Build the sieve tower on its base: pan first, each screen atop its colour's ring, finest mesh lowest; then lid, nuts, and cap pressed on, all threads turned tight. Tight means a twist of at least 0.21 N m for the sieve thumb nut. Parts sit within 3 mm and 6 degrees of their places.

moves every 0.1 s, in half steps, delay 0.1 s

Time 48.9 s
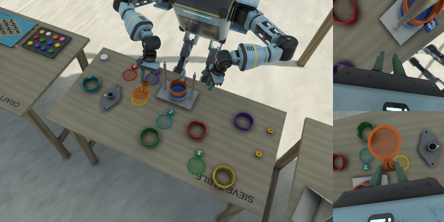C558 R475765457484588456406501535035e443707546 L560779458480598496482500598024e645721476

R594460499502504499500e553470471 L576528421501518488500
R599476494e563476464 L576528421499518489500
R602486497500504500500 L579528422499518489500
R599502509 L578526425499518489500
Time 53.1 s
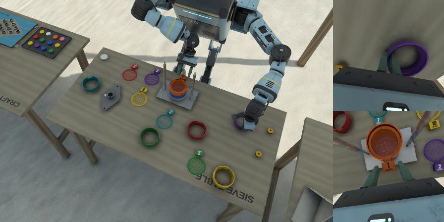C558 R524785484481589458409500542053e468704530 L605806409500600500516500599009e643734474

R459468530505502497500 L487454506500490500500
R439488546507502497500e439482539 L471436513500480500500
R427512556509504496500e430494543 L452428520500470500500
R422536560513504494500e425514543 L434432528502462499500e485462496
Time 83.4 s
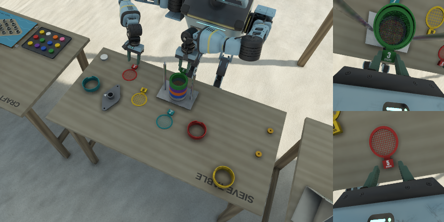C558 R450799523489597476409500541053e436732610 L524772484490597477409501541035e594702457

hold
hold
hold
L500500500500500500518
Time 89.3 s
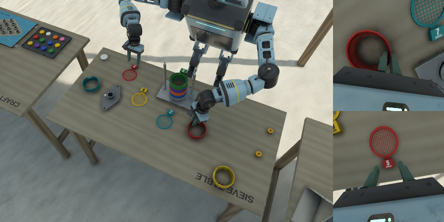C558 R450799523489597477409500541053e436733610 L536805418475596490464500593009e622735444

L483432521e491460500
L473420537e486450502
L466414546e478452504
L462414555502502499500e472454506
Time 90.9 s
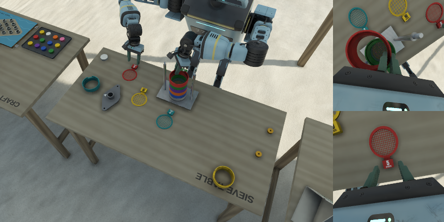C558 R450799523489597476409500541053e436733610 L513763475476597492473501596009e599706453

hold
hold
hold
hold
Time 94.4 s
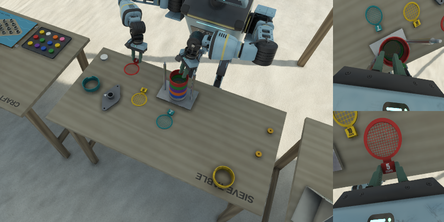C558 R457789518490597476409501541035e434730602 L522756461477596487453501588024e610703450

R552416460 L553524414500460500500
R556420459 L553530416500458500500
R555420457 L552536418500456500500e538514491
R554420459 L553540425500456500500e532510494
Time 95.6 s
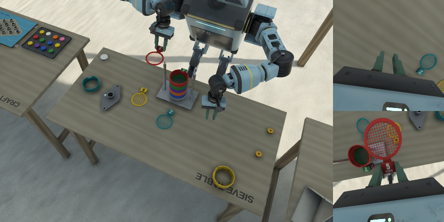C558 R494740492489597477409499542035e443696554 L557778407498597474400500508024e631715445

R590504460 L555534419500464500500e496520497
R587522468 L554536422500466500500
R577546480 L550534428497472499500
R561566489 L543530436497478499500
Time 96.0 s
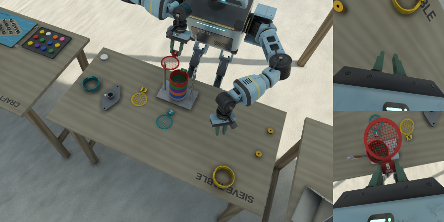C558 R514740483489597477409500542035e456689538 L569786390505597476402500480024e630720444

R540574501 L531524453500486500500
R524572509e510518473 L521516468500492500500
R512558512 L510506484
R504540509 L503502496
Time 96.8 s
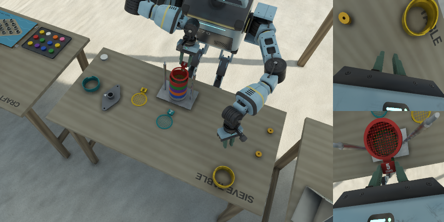C558 R525761484490597477409500542035e461695527 L577792378508597476405500468024e627726444

R499506498505502497500
R497514499509504496500
R497518499507502497500 L500500500500498500500
R499516498
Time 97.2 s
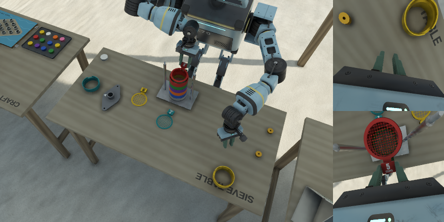C558 R524763484491598481410500543035e460696526 L577792378508597476405500468024e627726444

R499512498
R499508498
R499508498497500504500
R499510498495500503500
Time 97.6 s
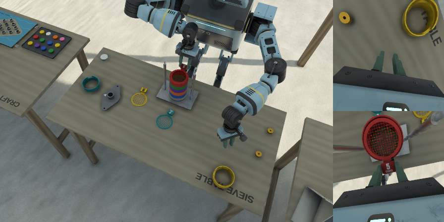C558 R524765484491598481410500543035e460698526 L577791378509597476406500467024e627726444

R501510502495500503500
R499510503495500503500
hold
hold
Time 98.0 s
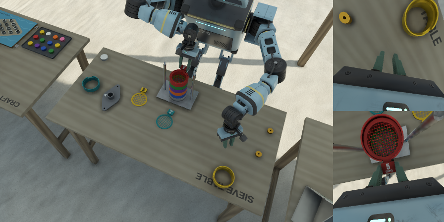C558 R524767484489597478410500543035e461699525 L577791378509597476406500467024e627726444

hold
R500500500500500500518
hold
hold
hold
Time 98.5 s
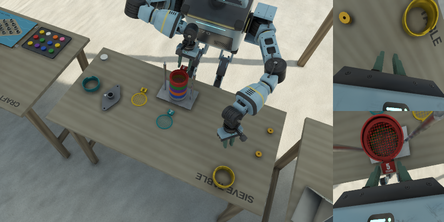C558 R524767484489597477410500543052e460699525 L577791378509597476406500467024e627726444

hold
hold
R501492502
R501476502
R492464502e497480517
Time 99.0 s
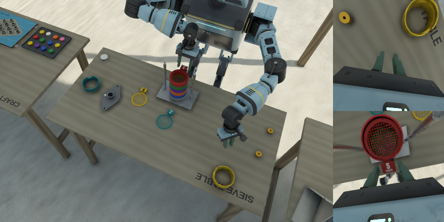C558 R524766484489597478410500543053e461698525 L577792378509597476406500467024e627726444

R478458504e487480528
R456464509e467488544
R427476514
R406492517
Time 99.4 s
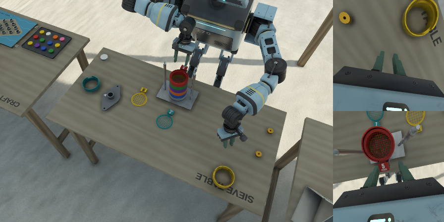C558 R517758485489597477410500543053e457695532 L577791378509597476406500467024e627726444

R397502519
R396510518e443532582
R395516516e453534579
R396522513e458540577
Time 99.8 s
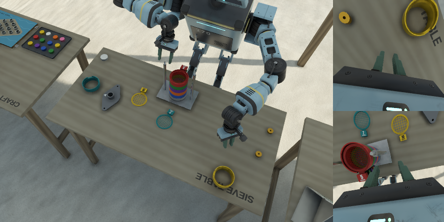C558 R495759489490597477410500543053e443701549 L577792378509597476406500467024e627726444

R397526511e466540573
R396528509e474538567
R399530505501502502500e478536561
R397534502e484534551
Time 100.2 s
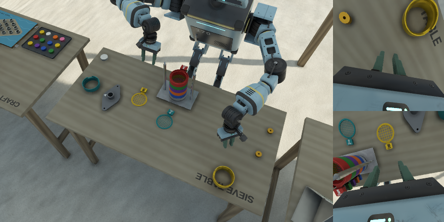C558 R473764491490597477410501543053e435709565 L577791378509597476406500467024e627726444

R399536501501504502500
R401536500
R402536497498504501500
R400536498498506501500
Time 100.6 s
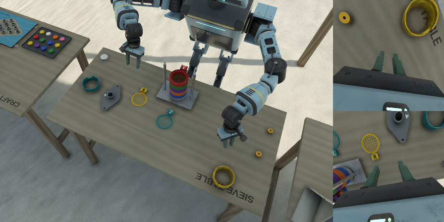C558 R451772491489597478411500545053e432717575 L577791378509597476406500467024e627726444

R398536499500506500500e498512519
R401534500500506500500
R402532502498506501500
R401534504501506502500
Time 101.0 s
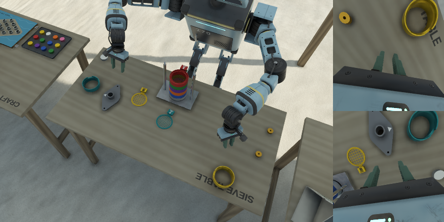C558 R428780491488597478413501549053e432721579 L577791378509597476406500467024e627725444

R398530503501506502500
R402528502498506501500
R402530504498506501500
R401530504e500506471
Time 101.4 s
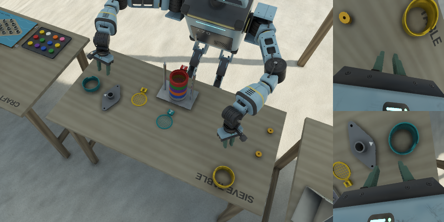C558 R409786491487597478415500552053e431724578 L577792378509597476406500467024e627726444

R400530503500504500500
R406526502
R417528501498504501500
R432522501
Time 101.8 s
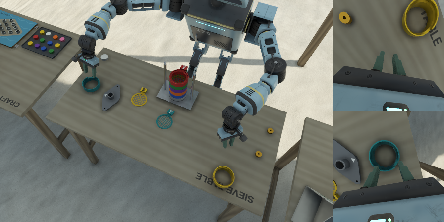C558 R384794492487597479416500555053e432727570 L577792378509597476406500467024e627725444

R453516500
R472510497
R488504499
hold
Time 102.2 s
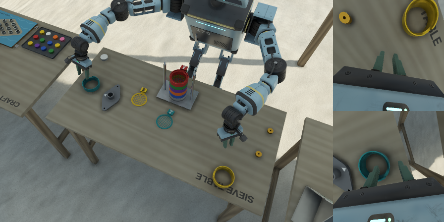C558 R375797492486597478417501556053e433731561 L577792378509597476406500467024e627725444

hold
R501514497501502502500
R504528494
R504536494
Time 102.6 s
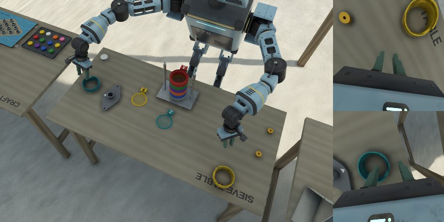C558 R375799492485597479417500556053e433731561 L577791378509597476406500467024e627725444

R501536497
R500530500
R500522500
R500516500
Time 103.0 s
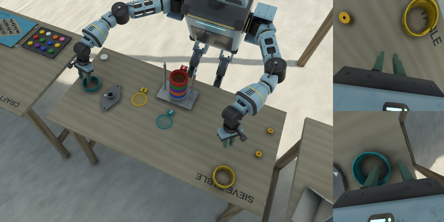C558 R375806492485597479417500556053e434735559 L577792378509597476406500467024e627726444

R500510500
hold
hold
hold
R500500500502500499460
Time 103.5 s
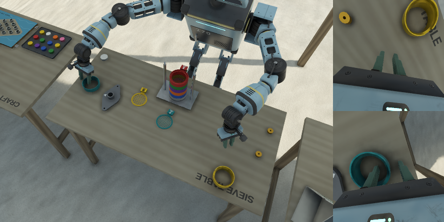C558 R375807491485597479417500556053e434736559 L577791378509597476406500467024e627725444

R500500500502500499460
R500500500500500500460
R500500500500500500465
hold
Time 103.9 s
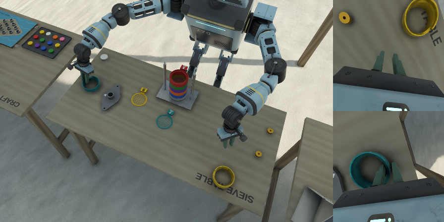C558 R375807492485597479417499556013e434736558 L577792378509597476406500467024e627725444

hold
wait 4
R500492500
R500476500e498482505
R511456499500502500500e495464518
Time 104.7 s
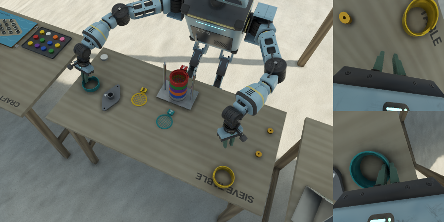C558 R375807491485597479417500556009e434736558 L577792378509597476406500467024e627726444

R530438497500506500500e492456535
R550430494500508500500e491460546
R571434491500510500500e491466548
R583442488499512498500e494466540
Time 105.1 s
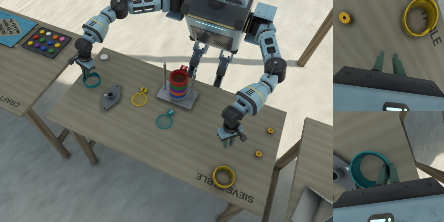C558 R382795491484597480420499559009e433728565 L577792378509597476406500467024e627726444

R588446485499514498500
R592450484500514500500
R591454482500514500500
R591454482499516498500
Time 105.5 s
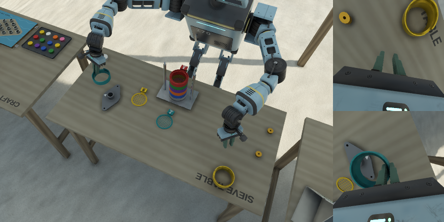C558 R401783488482596481426499567009e432722572 L577791378509597476406500467024e627726444

R590452480501518497500e506472489
R591450478500518500500e508468479
R590452476500516500500e509472472
R589452478500516500500e511472466
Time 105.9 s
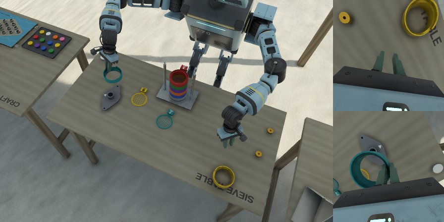C558 R421772484480596483435500576009e433716570 L577792378509597476406500467024e627726444

R589450478499518498500e515466460
R591450478499518498500e517466457
R593450477500518500500e522464452
R591452478502518499500e526462451
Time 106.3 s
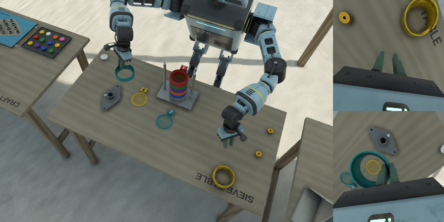C558 R440762479478596486446500584009e436709562 L577791378509597476406500467024e627726444

R589454478499518498500e529462449
R594454478499516498500e532464450
R593458481500514500500e537464447
R595458482500514500500e544462447
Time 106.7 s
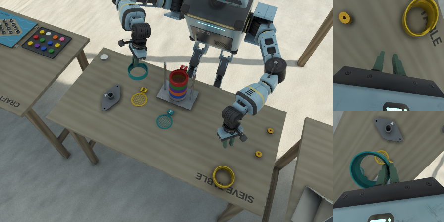C558 R460751474476597489457500590009e442701551 L577792378509597476406500467024e627726444

R596460484500514500500e546464448
R597464486499514498500e548466451
R599472489499512498500e552468451
R601482495500510500500e553472453
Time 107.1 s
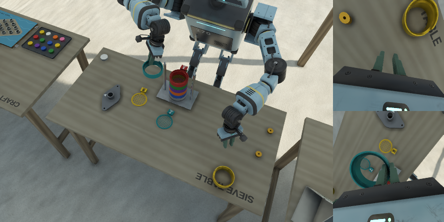C558 R481743471475596492467499595009e452693539 L577791378509597476406500467024e627726444

R600496502500508500500e552478456
R595516511499506498500
R578540521
R560556529
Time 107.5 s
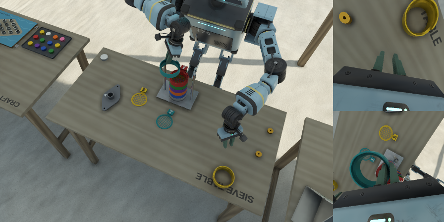C558 R503742471474596493474500597009e463688530 L577792378509597476406500467024e627726444

R539564532
R524558528500500500500
R512544521e499510494
R506526513e499504498
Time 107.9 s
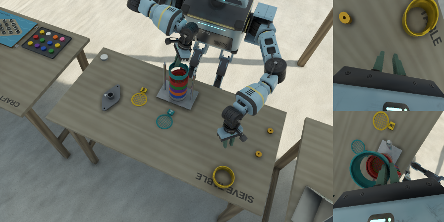C558 R513755478475596494474500597009e465691526 L577792378509597476406500467024e627726444

hold
R499502503
hold
hold
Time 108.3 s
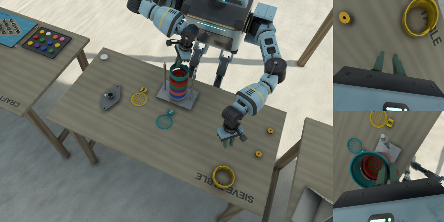C558 R514758480475597494474500597009e465692526 L577791378509597476406500467024e627726444

R501508497
R500516496501498497500
R499520498
R500516500
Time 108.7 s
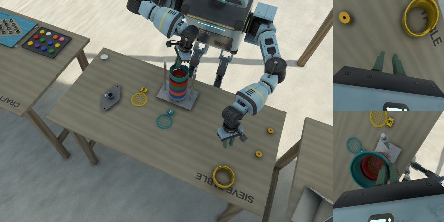C558 R514760479475597494473499596009e464693525 L577791378509597476406500467024e627726444

R500510500
R500508500
R500508500
R500508500
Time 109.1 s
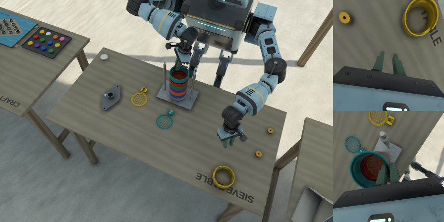C558 R514763479476597494473499596009e464695524 L577791378509597476406500467024e627726444

R500506500
R500506500
hold
hold
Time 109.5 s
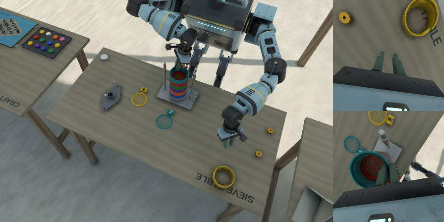C558 R514764479476597494473499596009e464695524 L577791378509597476406500467024e627726444

R498500501500498500500
hold
R500500500500500500540
R500500500501500502540
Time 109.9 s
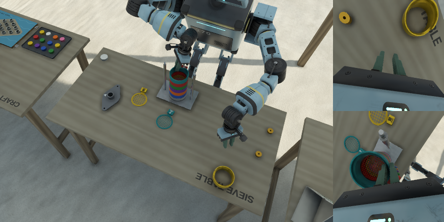C558 R513765480476597493472500596009e464695524 L577792378509597476406500467024e627726444

R500500500501500502540
R500500500500500500530
hold
hold
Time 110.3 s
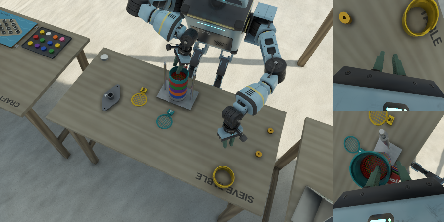C558 R513765480475597494472499596050e464695524 L577792378509597476406500467024e627726444

hold
hold
R500496500
R500482500
R499466498
